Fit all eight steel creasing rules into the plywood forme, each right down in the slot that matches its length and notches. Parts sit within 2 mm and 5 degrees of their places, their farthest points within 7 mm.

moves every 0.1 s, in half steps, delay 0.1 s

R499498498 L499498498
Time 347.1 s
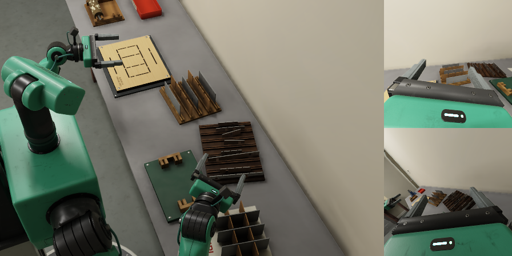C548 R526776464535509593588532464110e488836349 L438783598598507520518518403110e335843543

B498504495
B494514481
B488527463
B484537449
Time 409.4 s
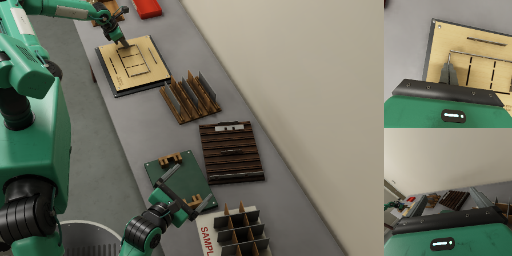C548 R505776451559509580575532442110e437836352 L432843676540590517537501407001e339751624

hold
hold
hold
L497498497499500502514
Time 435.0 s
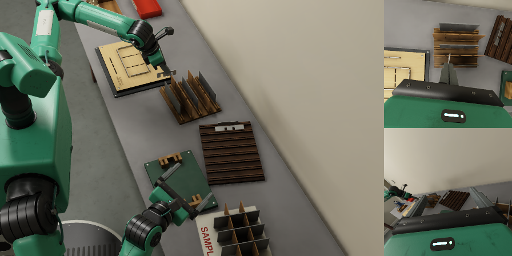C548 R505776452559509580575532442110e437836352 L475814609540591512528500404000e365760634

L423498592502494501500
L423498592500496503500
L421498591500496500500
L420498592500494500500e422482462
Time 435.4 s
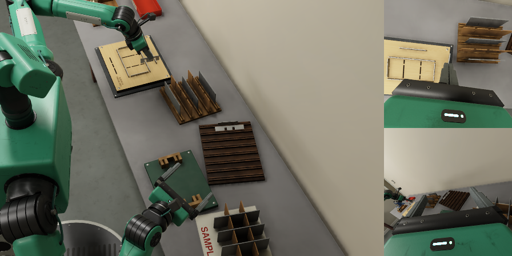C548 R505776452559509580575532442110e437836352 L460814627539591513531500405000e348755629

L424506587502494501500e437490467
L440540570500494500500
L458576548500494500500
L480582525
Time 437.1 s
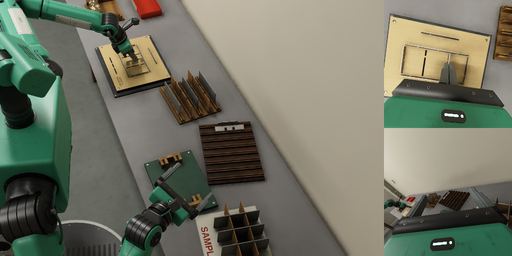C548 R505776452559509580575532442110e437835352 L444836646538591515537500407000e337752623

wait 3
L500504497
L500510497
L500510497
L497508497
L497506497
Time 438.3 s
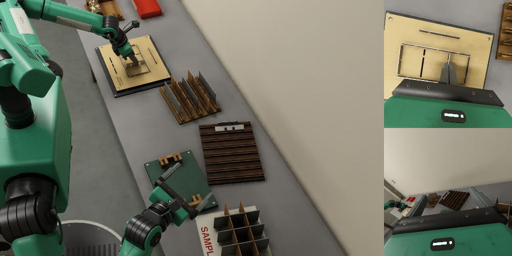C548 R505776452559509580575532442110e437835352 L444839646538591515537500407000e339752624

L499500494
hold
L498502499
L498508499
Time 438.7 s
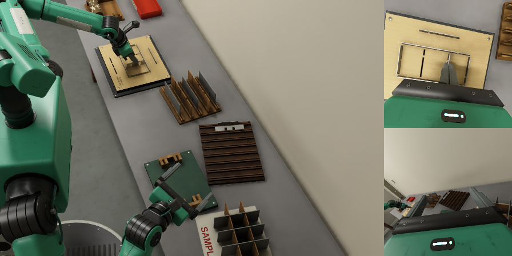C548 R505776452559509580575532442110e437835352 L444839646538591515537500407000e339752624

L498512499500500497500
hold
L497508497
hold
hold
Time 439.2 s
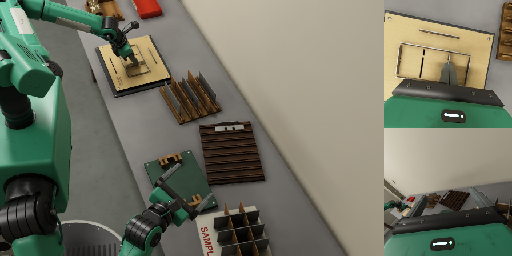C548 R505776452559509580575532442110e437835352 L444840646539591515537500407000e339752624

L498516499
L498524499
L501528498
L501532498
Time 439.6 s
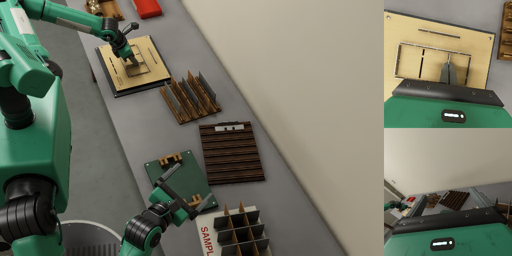C548 R505776452559509580575532442110e437835352 L444842646540590516537500407001e339752624

L503534500
L503534500
L503534500
L503532500
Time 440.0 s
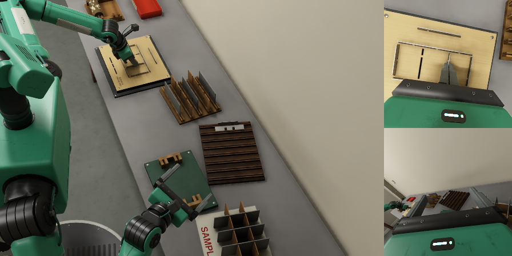C548 R504776451559509580575532442110e436835352 L444843646540590516537501407001e340752625

L500518500
L497502497
L497498497
hold
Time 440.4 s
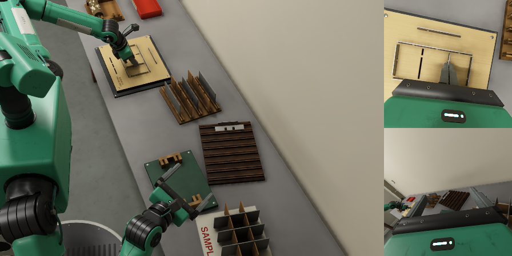C548 R505776452559510580575532442110e437836352 L444843646540591516537500407001e340752624

hold
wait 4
L497500497
Le500506500
hold
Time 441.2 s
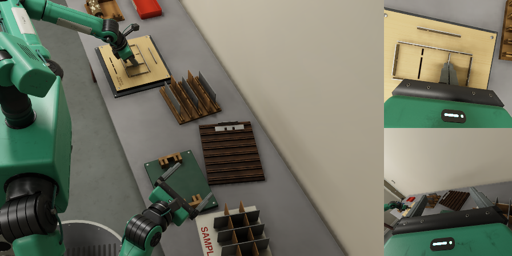C548 R505776452559509580575532442110e437836352 L444843646540591515537500407001e339752624

hold
hold
L497500497500500500514
hold
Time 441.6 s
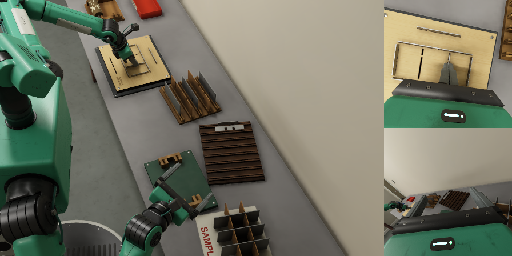C548 R505776452559509580575532442110e437836352 L444843646540591515537500407001e339752624

hold
hold
L498484499
L498460499502502501500
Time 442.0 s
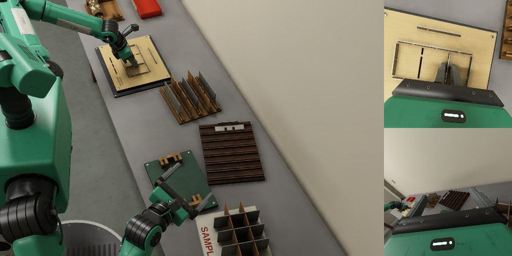C548 R505776452559509580575532442110e437836352 L444843646540591515537500407015e339752624

L501430496
L508402491500504500500e479500488
L527406473500506500500
L559440447500506500500
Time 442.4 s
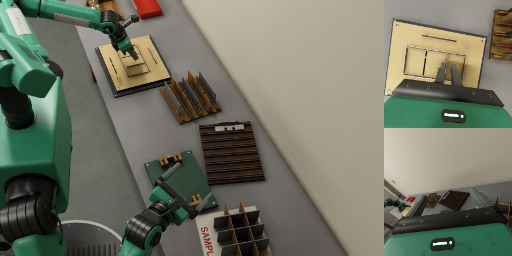C548 R505776452559509580575532442110e437836352 L445829645539591515535500406015e335751622

L585472427500506500500
L594490419500508500500
L593496418500506500500
L591498417500506500500
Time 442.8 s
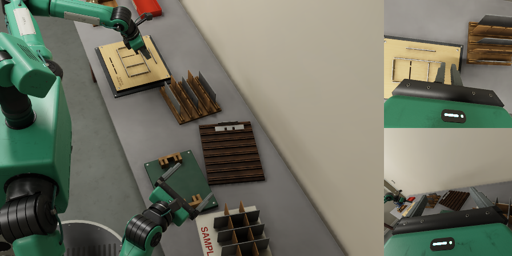C548 R505776452559510580574532442110e437836352 L461821632540591513530500405015e347755628

L590498418498506499500
L593498418498506499500
L591498420501506498500
L591498420501506498500
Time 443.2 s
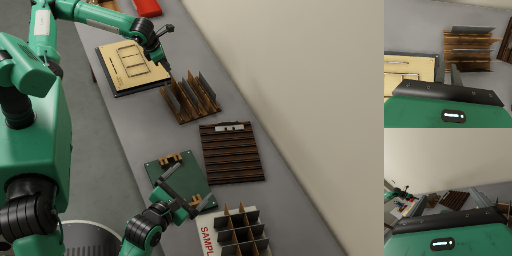C548 R505776452559509580575532442110e437836352 L482821614540591511526500403015e371762635

L593498418500508500500
L593496418500508500500e623530492
L590496418501506498500e623522482
L588496420501506498500e620518474
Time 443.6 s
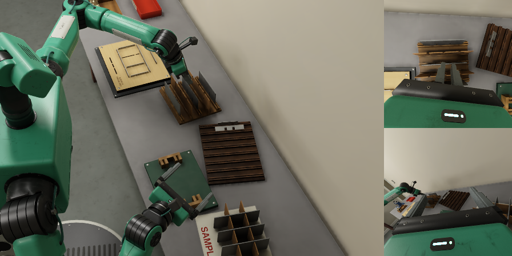C548 R505776452559510580575532442110e437836352 L503821596541591509521500402015e398771635

L591498420500506500500e619520465
L591498420498506499500
L593500418500506497500
L590504421501506498500
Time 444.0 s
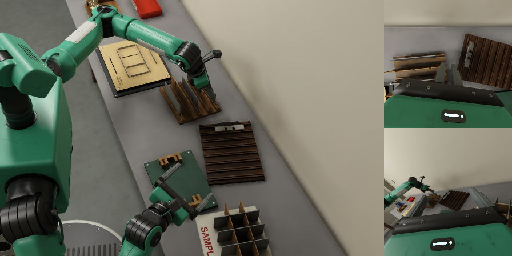C548 R505776452559509580575532442110e437836352 L523821578541591507516500401015e424775628

L569522438500506500500
L536548465
L512556489500504497500
L498544499
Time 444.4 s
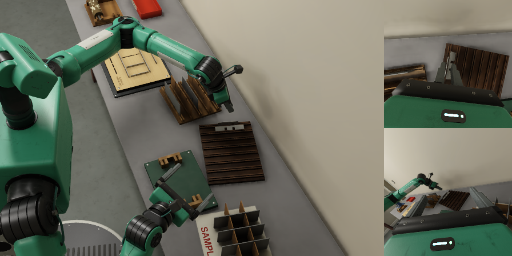C548 R505776452559509580575533442110e437836352 L539826565541591506513501401015e441779618

L496524502
L497508500500500500500
hold
hold
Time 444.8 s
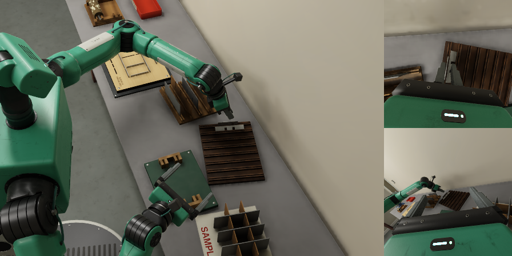C548 R505776452559509580575532442110e437836352 L539833565542591505511500401015e441782618

hold
hold
hold
L499496502
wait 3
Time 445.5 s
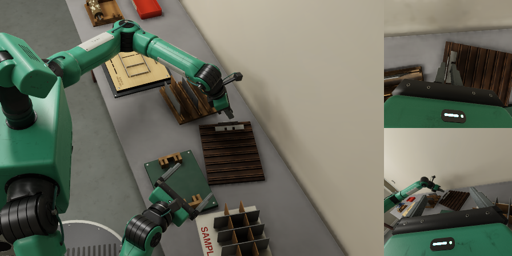C548 R505776452559509580575532442110e437836352 L539833565542591505511500401015e440782618

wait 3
L498516499
L498534499
L497532500
L497522500
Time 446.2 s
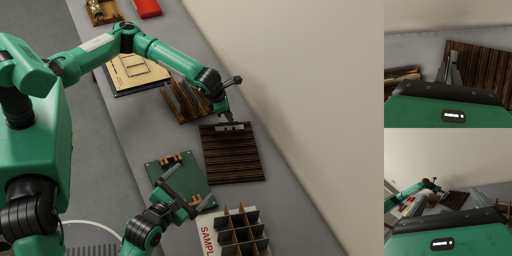C548 R505776452559509580575532442110e437836352 L539837565542591505511500401015e440784618

L497518500
L498516499
hold
L498502499
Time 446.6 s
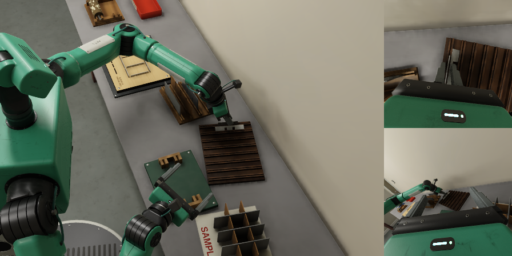C548 R505776452559509580575532442110e437836352 L539842565542591505511500401015e440786617

hold
L497498500500500500485
L497498500
hold
hold
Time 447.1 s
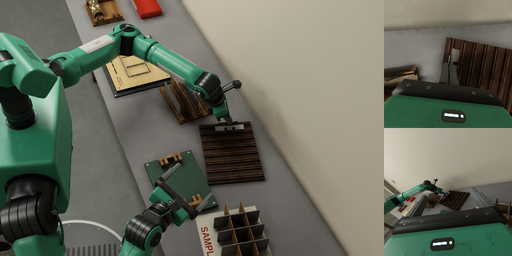C548 R505776452559509580575532442110e437836352 L539842565542591505511500401001e440786617

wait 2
L498476499
L498450499e506476502
L498422499500498500500e507464504
L495404503500496500500
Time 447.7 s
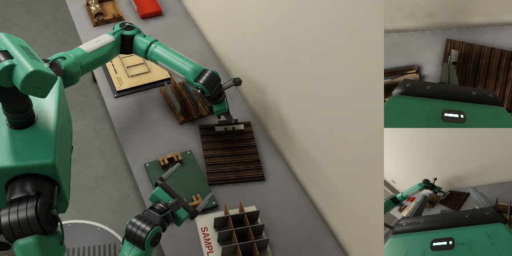C548 R505776452559509580575532442110e437836352 L539837565542591505511500401000e440783618

L482400516500496500500
L463408532500496500500
L442442556500494500500
L422476573500494500500
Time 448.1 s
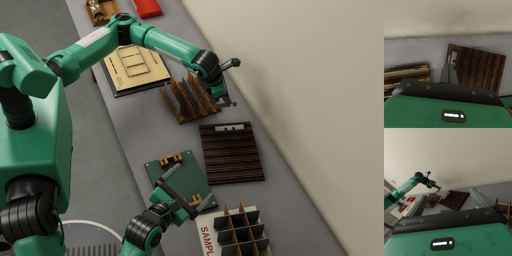C548 R505776452559509580575532442110e437836352 L535817569542591506514500401000e437775621

L415496583500496500500
L416498581500496500500
L414498580500494503500
L416498578500494503500
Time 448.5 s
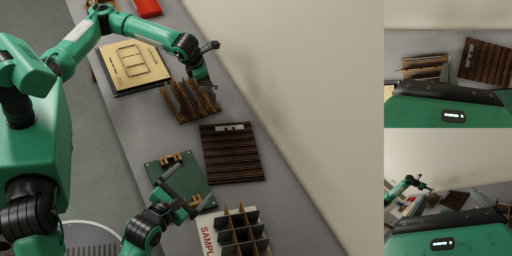C548 R505776452559509580575532442110e437836352 L515814588542591508519500402000e410772633

L416498581500496500500
L414500580500496500500
L414498580500494500500
L416498578500494500500
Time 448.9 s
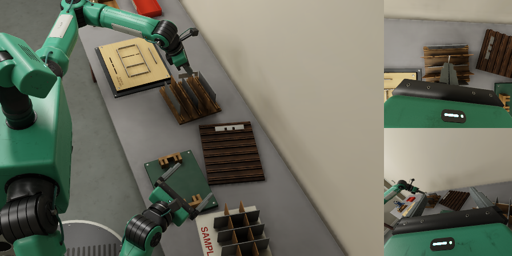C548 R505776452559509580575532442110e437836352 L496814606541591510522500403000e384766636

L416496581500496500500
L417496580500496500500
L414498580502494501500e404476481
L414498580502494501500
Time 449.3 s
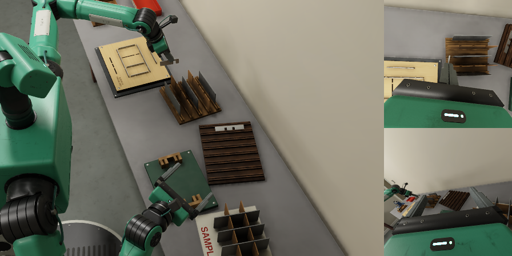C548 R505776452559509580575532442110e437836352 L480814622541591511526500403000e366761634

L416498581499494502500
L414498580499494502500
L414496580e426482468
L416498578500496500500e437490469
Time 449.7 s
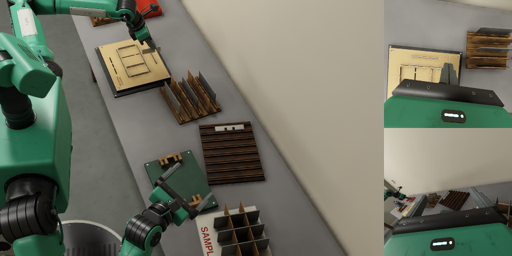C548 R505776452559509580575532442110e437836352 L462814641539591512530500405000e347756628

L416502578502494501500e446494471
L420512576502494501500
L439546556500494500500
L463576532500494500500
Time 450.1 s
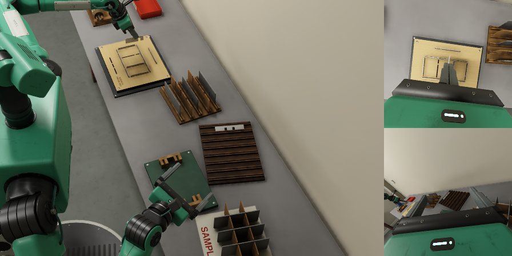C548 R505776452559509580575532442110e437836352 L444815658539591514533500406000e334754622

L484580513
L496566502502498501500e514506509
L498544499e508510506
L497526497500498500500e505504504
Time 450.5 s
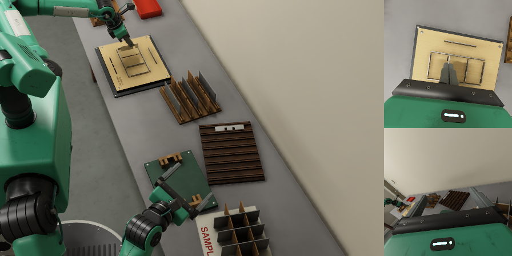C548 R505776452559510580575532442110e437836352 L439833663538591515536500407000e335754622

L497510497
hold
hold
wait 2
L500496497
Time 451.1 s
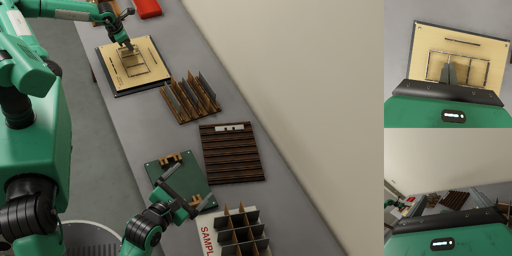C548 R505776452559509580575532442110e437836352 L439836663538591515537500407000e336754623

L501496496
hold
hold
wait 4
L498504499
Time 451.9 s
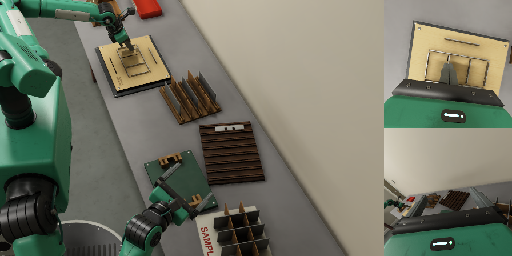C548 R505776452559509580575532442110e437836352 L439836663538591515537500407000e336754623

L498512499501500498500
L498512499
L500508497
L500504497
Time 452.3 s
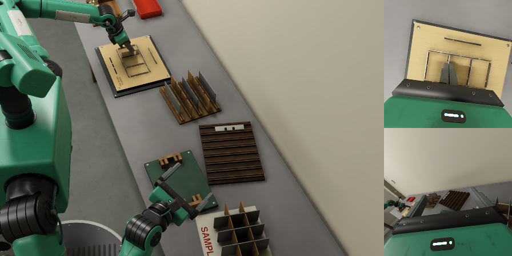C548 R505776452559509580575532442110e437836352 L439838663539591515537500407000e336754623

L498502499
L497500500
hold
L498500496
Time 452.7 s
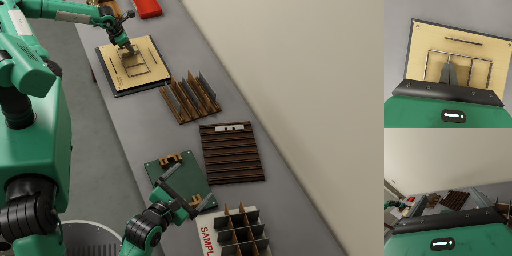C548 R505776452559509580575532442110e437836352 L439839663539591515537500407000e337754623

L499500494
hold
L498502499
L498508499
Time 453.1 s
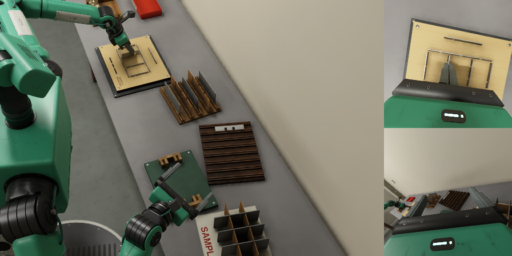C548 R505776452559509580575532442110e437836352 L439839663539591516537500407000e337754623

L498512499
hold
hold
hold
L498516499500500500500
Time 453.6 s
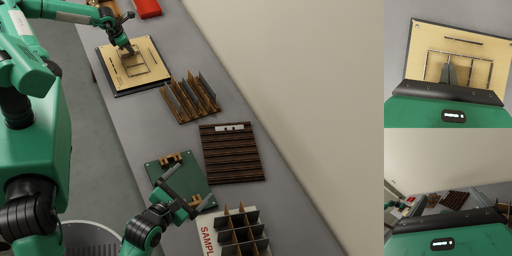C548 R505776452559509580575532442110e437836352 L439840663539591516537500407000e337754623

L498524499
L500528500
L501534498
L503538500
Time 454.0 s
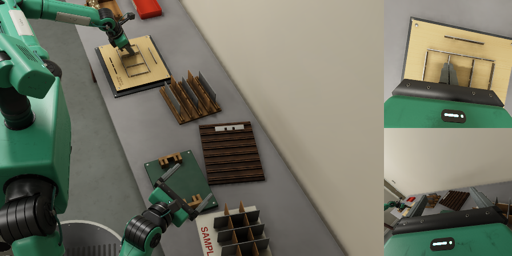C548 R505776451559509580575532442110e437836352 L439842663540590516537501407001e338754624

L504536501
L503534500
L502532501
L500516500e502506501
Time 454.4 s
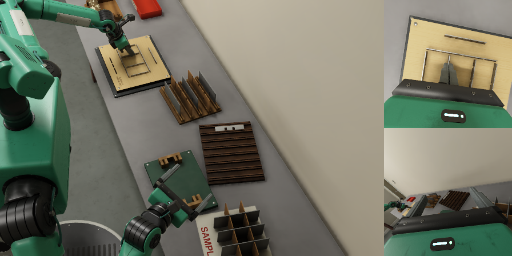C548 R504776451559509580575532442110e437836352 L439843663540590517537501407001e339754624

L497502497e494506498
L497498497
hold
hold
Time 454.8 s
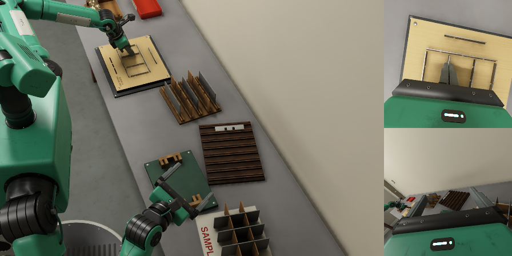C548 R505776452559509580575532442110e437836352 L439843663539591516537500407001e337755624

hold
L498498499500500500514
hold
hold
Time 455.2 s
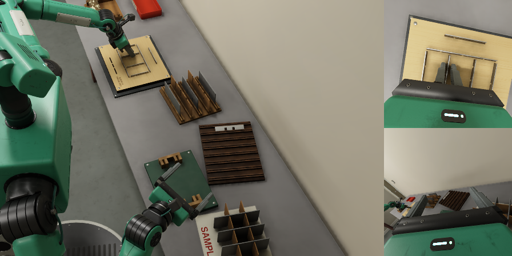C548 R505776452559509580575532442110e437836352 L439843663539591516537500407015e337755624

hold
L500492497
L500472497
L498448496500502500500
L502418494500504500500
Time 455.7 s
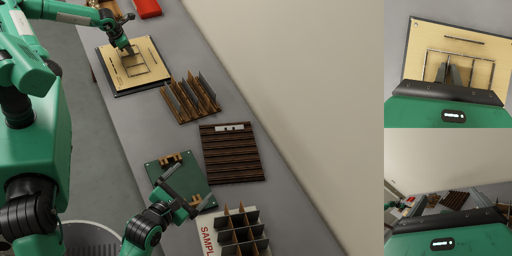C548 R505776452559509580575532442110e437836352 L439840663539591516537500407015e337754623

L511398486501504498500e483496489
L540418460501504498500e503506503
L570452436500506497500
L589480423500506497500
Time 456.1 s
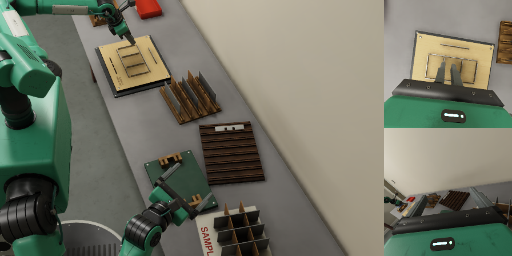C548 R504776452559509580575532442110e437836352 L443822659540590515534501406015e334754622

L588496420501504498510
L587498419501504498500
L587498416500506497500
L588496417500506497500
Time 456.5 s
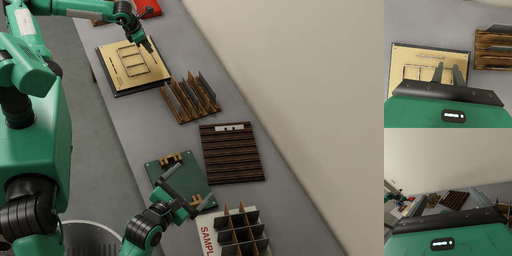C548 R505776452559509580575532442110e437836352 L463820642542590514531500405025e348756629

L590498418501504498500
L591498417501504498500
L588498417500506497500
L587498419500506497500
